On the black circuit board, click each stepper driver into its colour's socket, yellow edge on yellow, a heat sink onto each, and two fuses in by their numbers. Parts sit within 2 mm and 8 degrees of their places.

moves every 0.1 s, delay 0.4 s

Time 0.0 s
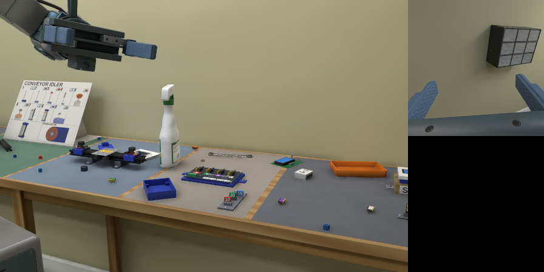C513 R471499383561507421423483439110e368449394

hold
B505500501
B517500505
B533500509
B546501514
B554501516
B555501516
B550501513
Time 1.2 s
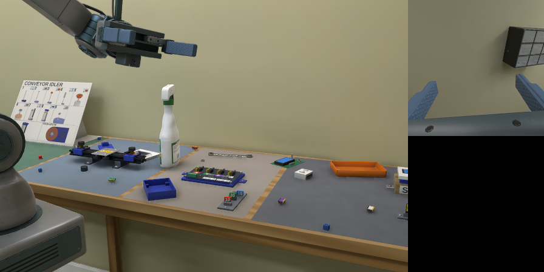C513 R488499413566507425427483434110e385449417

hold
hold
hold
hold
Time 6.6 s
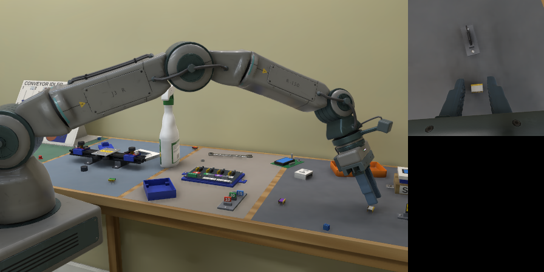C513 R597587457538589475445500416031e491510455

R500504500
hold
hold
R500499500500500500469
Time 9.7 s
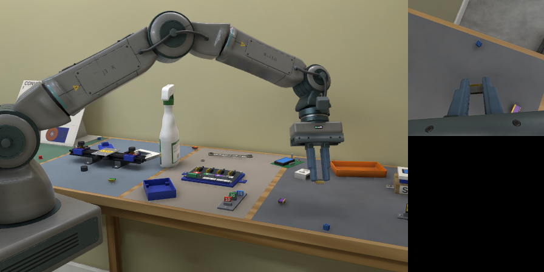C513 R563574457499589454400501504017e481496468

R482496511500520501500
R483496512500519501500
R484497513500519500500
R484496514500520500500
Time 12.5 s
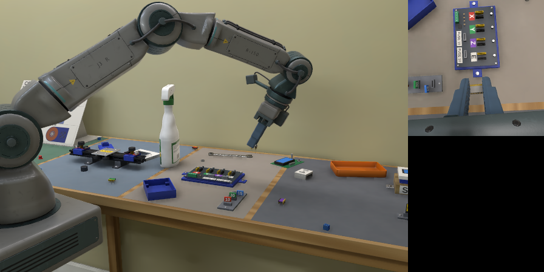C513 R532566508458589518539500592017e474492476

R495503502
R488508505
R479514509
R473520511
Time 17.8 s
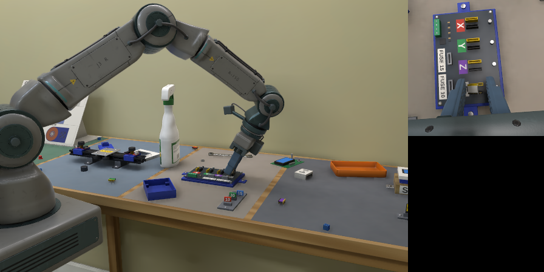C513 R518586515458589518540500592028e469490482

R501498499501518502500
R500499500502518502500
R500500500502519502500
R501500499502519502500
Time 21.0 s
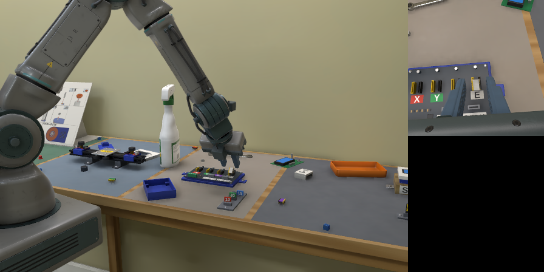C513 R519584513525577559592500460022e453468470

hold
hold
R500500500500500500478
hold
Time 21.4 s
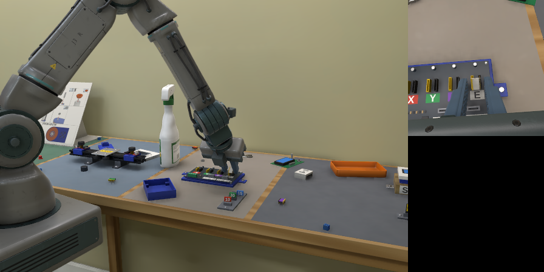C513 R519587514525577559592500461022e455470471

hold
hold
hold
hold
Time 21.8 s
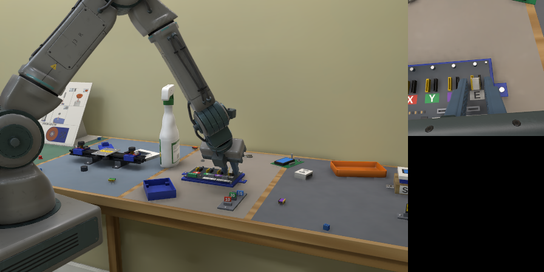C513 R519587514525577559592500461013e455470471

R500497500
R500494500499500500500
R500493500495500502500
R500494501489500505500
R501496502485500507500
R501498502483500507500
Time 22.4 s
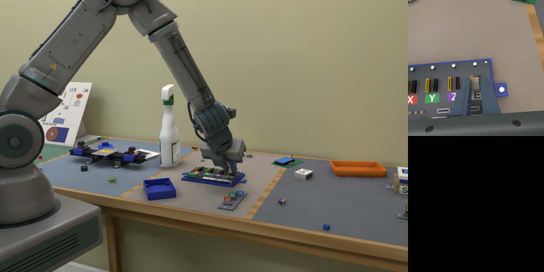C513 R519587514525577559592500460013e455469471

R501500501482500507500
R501501501482500507500
R501502501482501508500
R501502500482501508500
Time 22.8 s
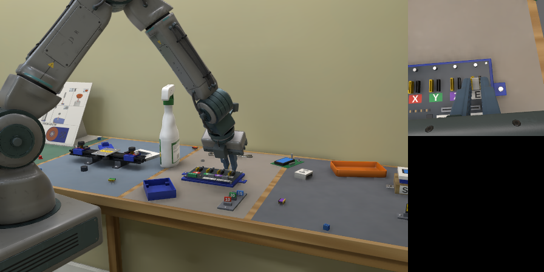C513 R519585514519587545592501461013e450469477

R500502500483500507500
R500502500485500507500
R500502500489500505500
R500501500493500503500
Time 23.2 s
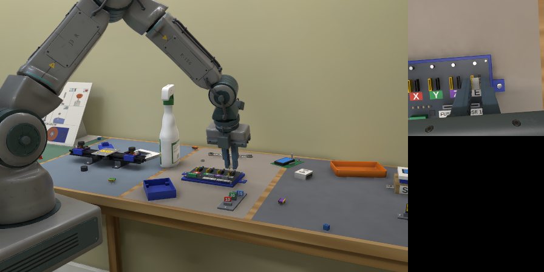C513 R520585515509597521592500460013e445475491

hold
R500500500499500500500
hold
hold
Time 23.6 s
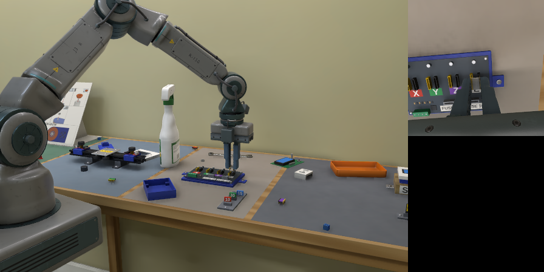C513 R520586515501600501592500460013e445482499

R500502499
R499503499
R499504499
R499504500
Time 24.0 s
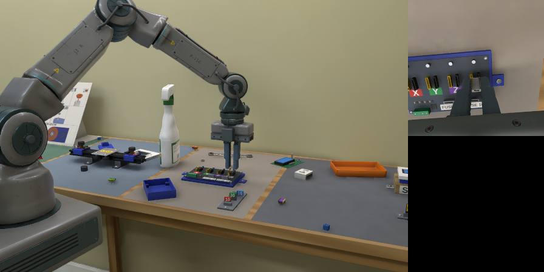C513 R520586515500600499592500460013e445483499

R500504500
R500505500
R500507500
R500509500
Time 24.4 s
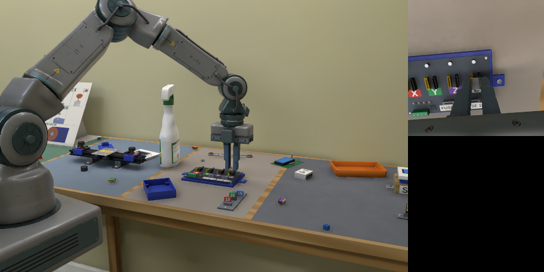C513 R519587515500600500592500460013e445483500

hold
hold
R500511500
R500514500
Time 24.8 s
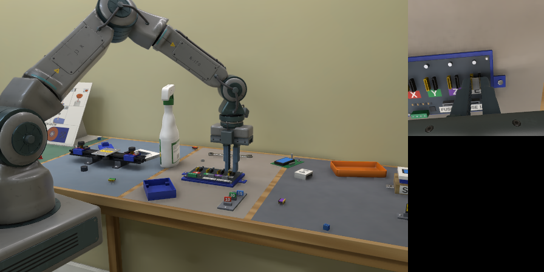C513 R519587515500600500592500460013e446483500

R500514500
hold
hold
R500505500
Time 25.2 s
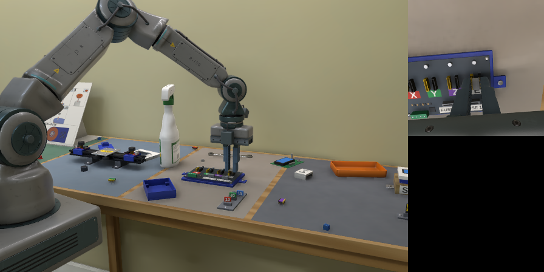C513 R519588515501600500592499460013e446484500

R500501500
R500500500
hold
hold
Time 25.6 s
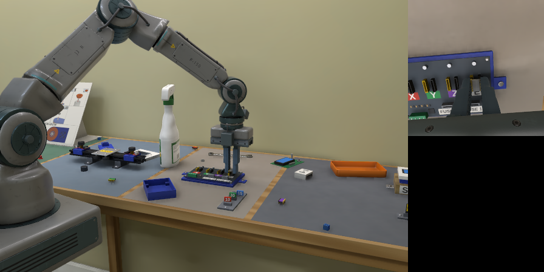C513 R519589515500600500592500460013e446484500

hold
R500500500500501500510
R500500500500501500507
hold
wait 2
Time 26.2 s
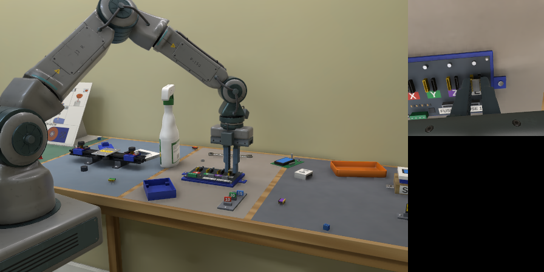C513 R519588515500600500592500460017e446484500

hold
hold
hold
hold
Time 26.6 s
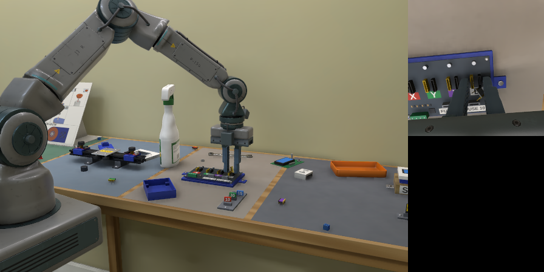C513 R519588515500600500591500459020e446484500

R500498499501503500500
R499495498502506500500
R499495497503512498500
R498496496503516497500
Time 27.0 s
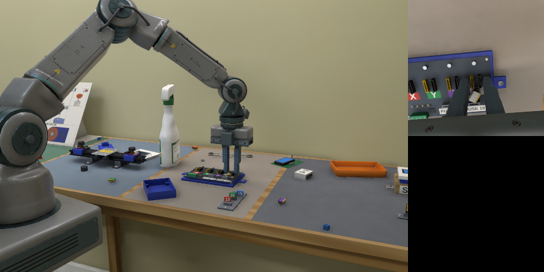C513 R519588515500600500591500459020e446484500

R498498496504518497500
R498499495504518497500
R498500495504518497500
R497500496504518497500
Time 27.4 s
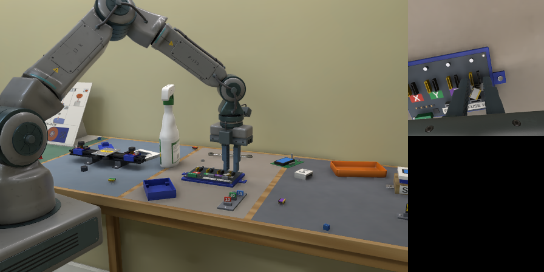C513 R519587513503600503584500445020e444481499

R497500496503516497500
R498500496502514497500
R499500498501508498500
hold
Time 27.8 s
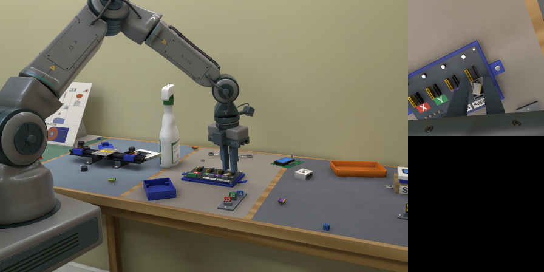C513 R518586512509599508566500425020e441479498

hold
R500503501
R500506501
R500506501
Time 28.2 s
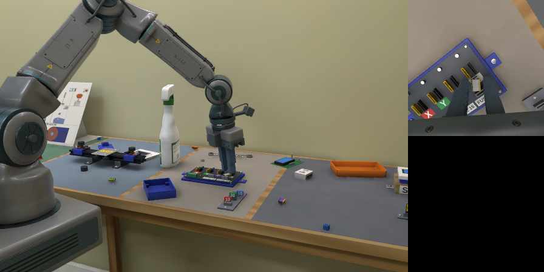C513 R517586511513599509556500417020e438478499

R500504500
hold
hold
R500500500500500500481
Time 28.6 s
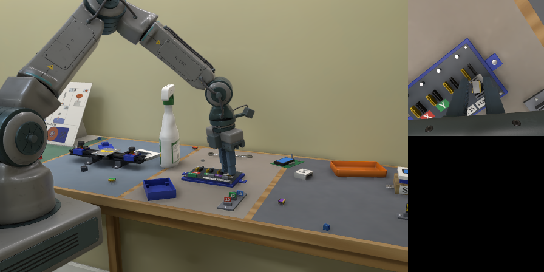C513 R517588511512599509556500417020e439479499

hold
hold
hold
hold
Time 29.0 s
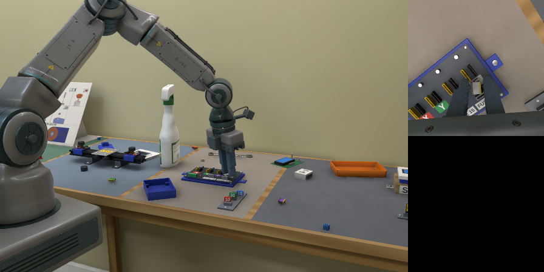C513 R517589511512599509556500417013e439479499

hold
R500495500498500503500
R501491501496499506500
R503489506494494508500
R506491510493487508500
R504495508495477506500
R501498503499468502500
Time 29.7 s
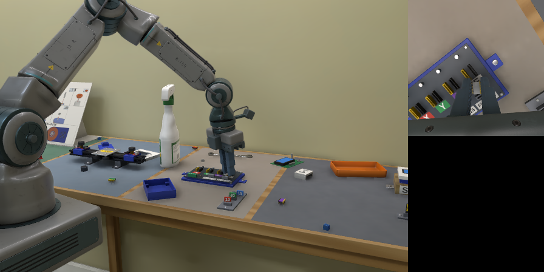C513 R517587511510599507556500417013e439480500

R500499500501458500500
R500500500501449500500
R501500501500445500500
R500499500500444500500
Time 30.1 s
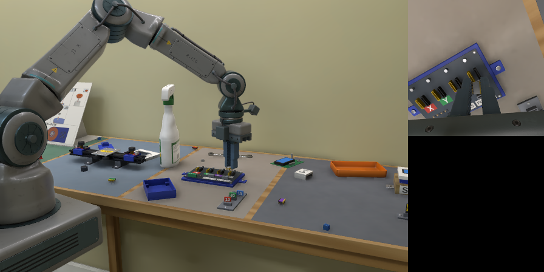C513 R519584514500600499575500434013e443483500

R500499500500444500500
R500500500501444500500
R500500500501443500500
R500500500500443500500
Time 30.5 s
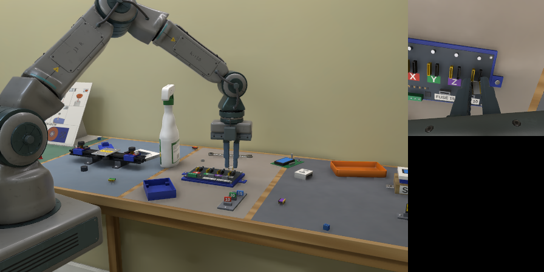C513 R519584514500600500600500503013e447479494

R500500500500444500500
R500499500500444500500
R500499500500444500500
R500500500500444500500
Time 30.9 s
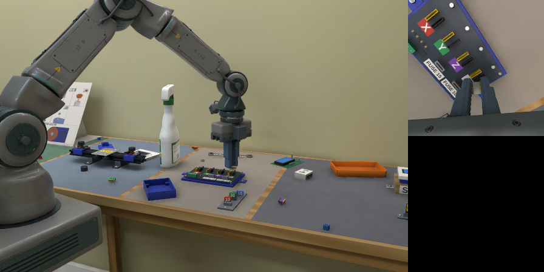C513 R519584514500600500565500576013e451476487

R500500500500444500500
R500500500500445500500
R500500500500450500500
R500500500500458501500
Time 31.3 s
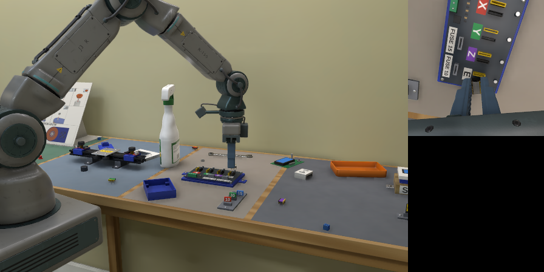C513 R519584514500600500489500599013e455475481

R499500499496470503500
R499502498492481505500
R498502498491489505500
R499501497492494504500
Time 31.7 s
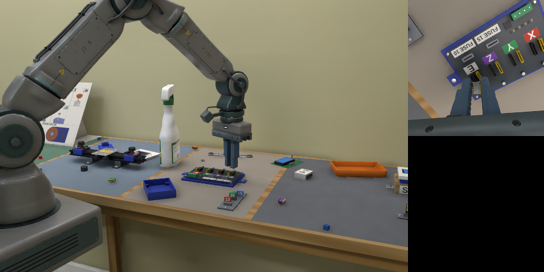C513 R519584514500600500423500564013e459475475

R499500498
R500501500498499500500
hold
hold
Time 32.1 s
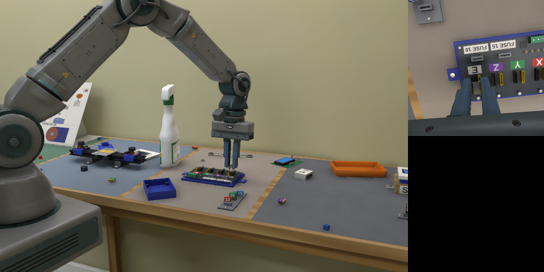C513 R519585513495599489409500542013e461478478

R500502500
R501505501
R501506501
R500504501
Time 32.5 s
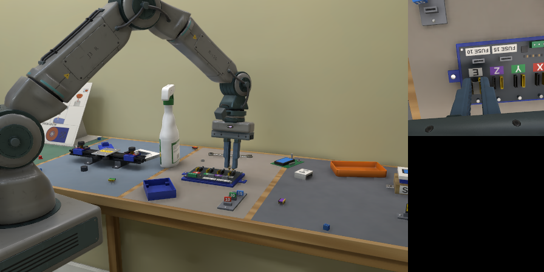C513 R519585513494599486408501540013e461479479

hold
hold
R500501499
R500502499500500501510
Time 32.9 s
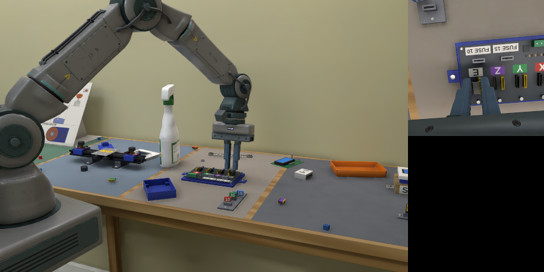C513 R519587513494599486408500540013e462480480

R500502499500500501507
R500501500500500500500
hold
hold
hold
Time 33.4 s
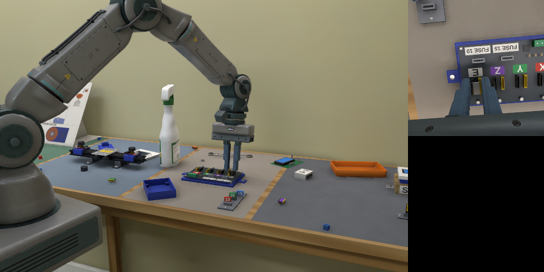C513 R519587513494599486408500540023e463480480

hold
hold
hold
hold
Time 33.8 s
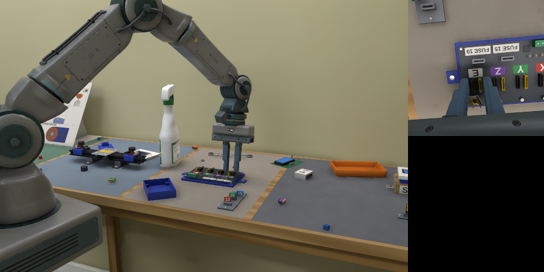C513 R519587513494599486408500540020e462480480

hold
hold
R500494500507501497509
R500489500513504494500
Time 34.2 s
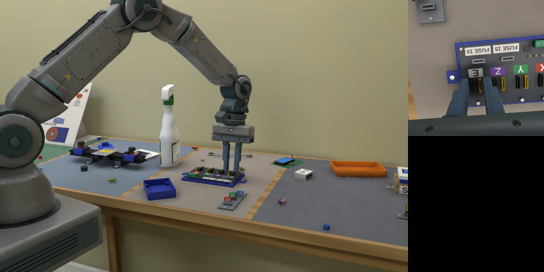C513 R519587513494599486408500540020e462480480

R500489498511515494500
R500496500504529497500
R500500501500542500500
R499501500500551500500
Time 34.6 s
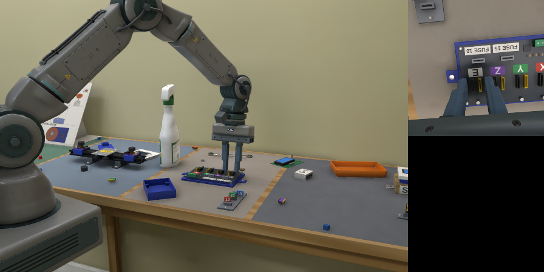C513 R519586513497600492409500541029e460476475

R500500499500555500500
R500500500499556500500
R500500500499557500500
R500500500500557499500
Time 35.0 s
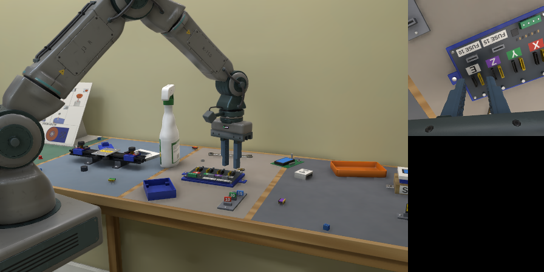C513 R519584513499600499438500579029e457474478

R500500500500556499500
R500500500500556500500
R500501500500556500500
R500500499499556500500
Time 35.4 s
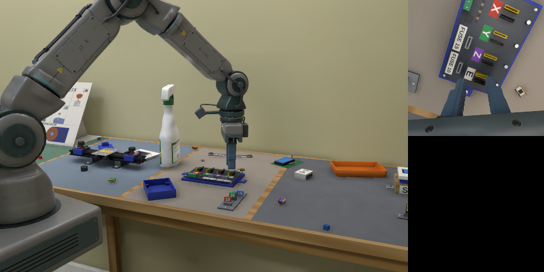C513 R519584513499600499516501599029e453475484

R500500500499556500500
R500500500500556499500
R500500500500550499500
R501499501500541500500e492508515
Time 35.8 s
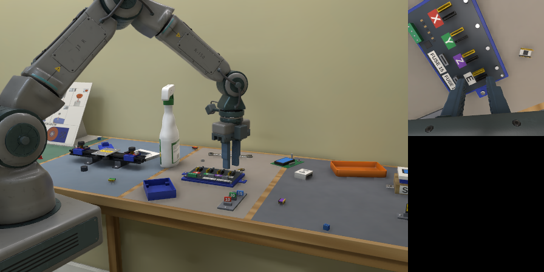C513 R519584513500600500584501555029e449477491

R504495509503526500500
R507490516506513498500
R508490516510509495500
R507495514513510494500
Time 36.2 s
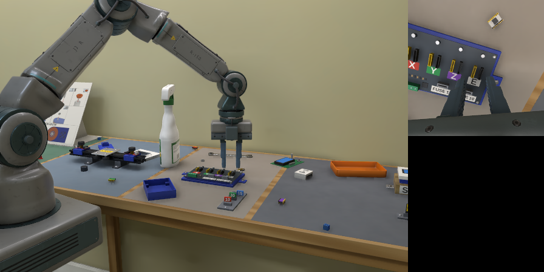C513 R519584513500600500598500482029e445480497

R506498512514512493500
R506499511514512492500
R505500511514511492500
R505501512514511491500
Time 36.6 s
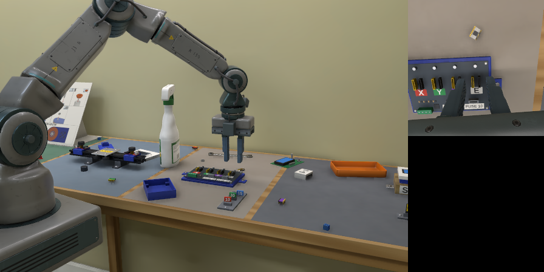C513 R521581519505599510592500460029e444478496

R505502512513512491500
R505501511512512490500
R504502509510510491500
R503502507508508493500
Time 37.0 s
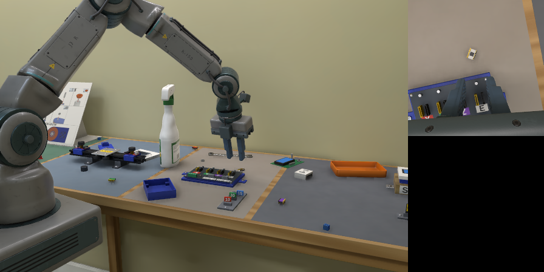C513 R524581524519594529583500445029e443473490

R503502506507507493500
R502502505507506494500e505499494
R501504504506506495500
R501504507505506494500
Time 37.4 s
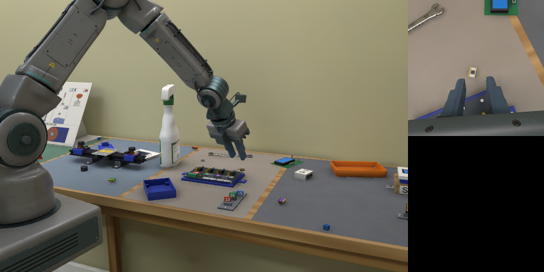C513 R526582528536585539573500432029e446470483

R502504506505507493500
R503504505506507492500
R503506505507508491500
R503507504506507492500
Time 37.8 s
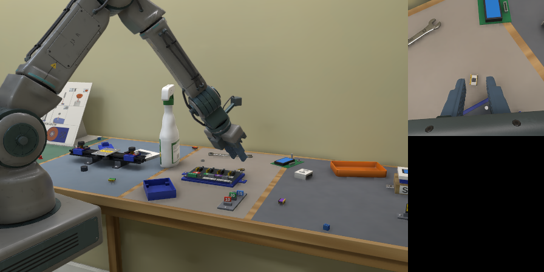C513 R526583530547578542567501426029e444471487

R502508502504505495500
R502505501502503497500
R501502500
hold
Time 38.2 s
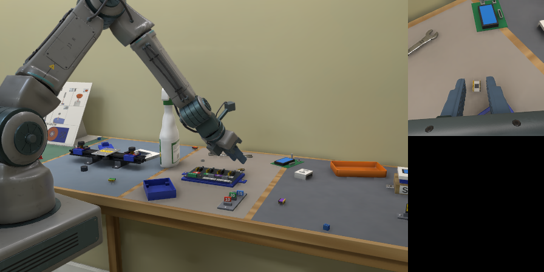C513 R527585533560568543559500419029e435479502

hold
R501504500500501500494
R501507500
R501509501
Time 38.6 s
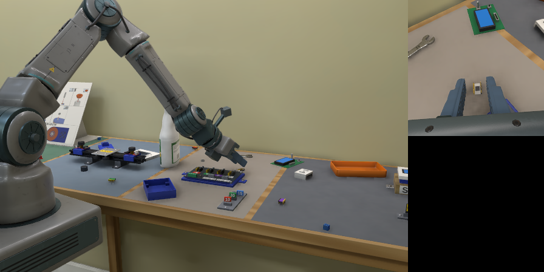C513 R528587533564564543556500417029e434482505

R501508500
R500507500
R500504500e497506506
hold
